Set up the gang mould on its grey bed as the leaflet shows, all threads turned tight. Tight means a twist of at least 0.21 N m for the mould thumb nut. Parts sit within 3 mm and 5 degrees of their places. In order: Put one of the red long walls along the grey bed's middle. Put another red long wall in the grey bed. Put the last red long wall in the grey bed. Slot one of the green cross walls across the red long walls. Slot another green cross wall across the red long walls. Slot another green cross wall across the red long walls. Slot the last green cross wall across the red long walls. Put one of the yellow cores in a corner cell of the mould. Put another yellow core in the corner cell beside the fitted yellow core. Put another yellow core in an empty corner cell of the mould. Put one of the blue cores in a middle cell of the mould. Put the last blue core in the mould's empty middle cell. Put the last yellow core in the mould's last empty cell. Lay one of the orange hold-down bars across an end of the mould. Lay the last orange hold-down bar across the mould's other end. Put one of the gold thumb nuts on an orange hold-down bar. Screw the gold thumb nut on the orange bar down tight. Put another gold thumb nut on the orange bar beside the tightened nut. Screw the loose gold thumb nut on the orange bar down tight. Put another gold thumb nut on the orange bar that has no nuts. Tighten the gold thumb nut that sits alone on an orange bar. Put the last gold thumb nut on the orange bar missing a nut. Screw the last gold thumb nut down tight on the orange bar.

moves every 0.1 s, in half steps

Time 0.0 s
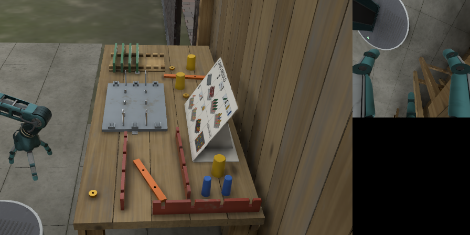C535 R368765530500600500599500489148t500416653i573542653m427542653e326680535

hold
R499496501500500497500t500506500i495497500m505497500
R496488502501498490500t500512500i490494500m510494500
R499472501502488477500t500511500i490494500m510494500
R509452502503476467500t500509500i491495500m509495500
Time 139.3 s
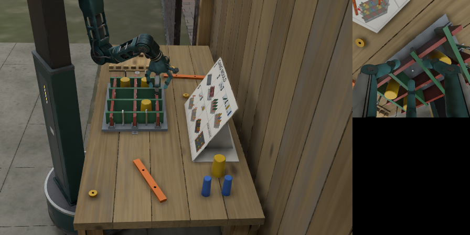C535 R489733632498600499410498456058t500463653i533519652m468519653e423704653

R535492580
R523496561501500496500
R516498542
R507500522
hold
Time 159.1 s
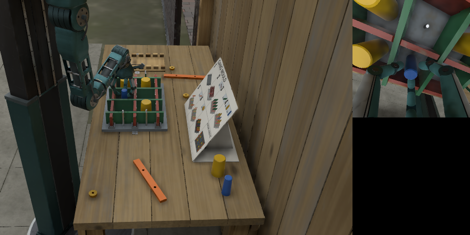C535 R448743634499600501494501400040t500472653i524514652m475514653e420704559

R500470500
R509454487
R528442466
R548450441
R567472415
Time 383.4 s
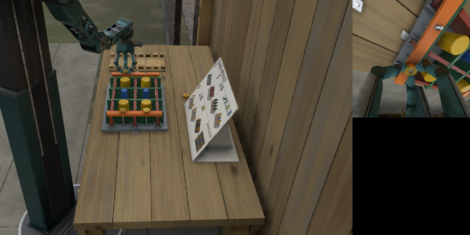C535 R445738678500598480508480402024t500479652i517510652m483510651e421670612

hold
R497498500500492497500t500504498i494497497m505497497
R497498500500482497500t500501500i499500500m501500500
R497498500499462499500t500499500i501500500m499500500
R497498500500442500500t500498500i501501500m498501500
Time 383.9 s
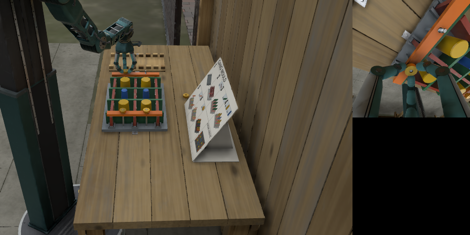C535 R445738678504598479522479405027t500478652i519511652m482510651e422670612

R497500497501418499500t500498500i501501500m498501500
R498500496501400499500t500497500i501501499m497502500
R500498497500394500500t500496500i505503499m496503500
R501498499500392500500t500496500i505503500m496503501
R500498500500392500500i505503500
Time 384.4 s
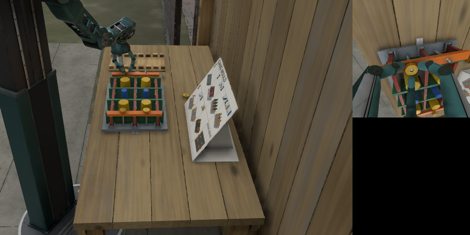C535 R445738678519598491588479457037t500473652i524514652m478513651e424667615

R500500500500392500500t500498500i502501500m498501501
R501498499500392500500
R501498496500392500500i499500500m499501500
R500500497500392500500
R501500499500392500500
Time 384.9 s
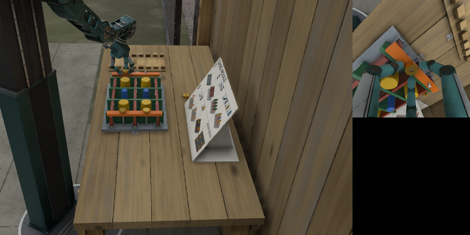C535 R445738677518598512583479552041t500471652i525515652m476514652e425662621

R501500499500394500500
R500498500500394500500
R501498501500392500500
R503500500500392500500
R503500500500392500500
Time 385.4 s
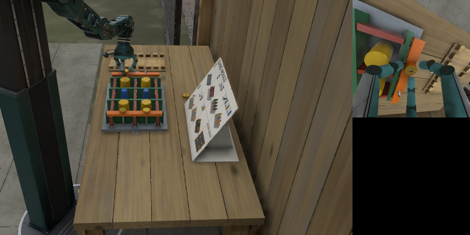C535 R446737678499598521500479598041t500471652i525514652m475514652e424660623

R500500500499392499500
R501500501500392497500
R501500501501392499500
R500500500500392500500
R499500501500392500500
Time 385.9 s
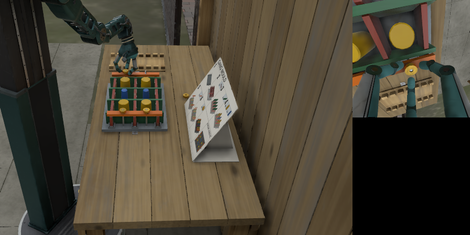C535 R446737678482598511417479551041t500471652i525514652m475514652e420665619

R500500503500392500500
R500500503500394500500
R499500501501394499500
R500500500501396499500
R500500500501412499500
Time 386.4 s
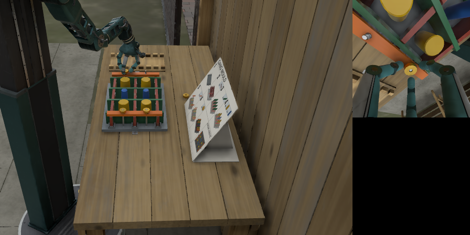C535 R445737678481598491412479458041t500471652i525514652m475514652e419669614

R500500500500434500500
R500500500500464500500
hold
hold
hold
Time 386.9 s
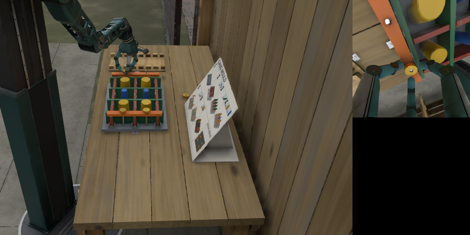C535 R446737678485598486429479433041t500471652i525514652m475514652e419670613

R499500499500502500500t500505500i496498500m504497500
R499500499500506500500t500510500i491495500m509495500
R501500499500514500500t500511500i490495500m510494500
R501500499500524500500t500502500i498499500m501499500
R500500497499542501500t500502498i497498498m504498497
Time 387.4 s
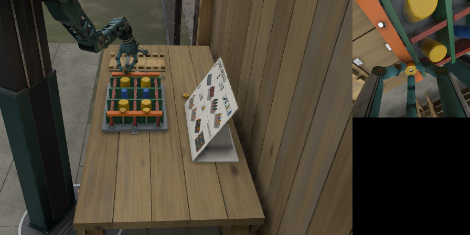C535 R445737678483598488420479443027t500478653i519511652m481511653e419670613

R500502497499562501500t500506496i492495495m509494494
R500502497500586500500t500510495i489493494m512493493
R500502494500606500500m510494495
R500502494500614500500t500510496
R498502496499616501500
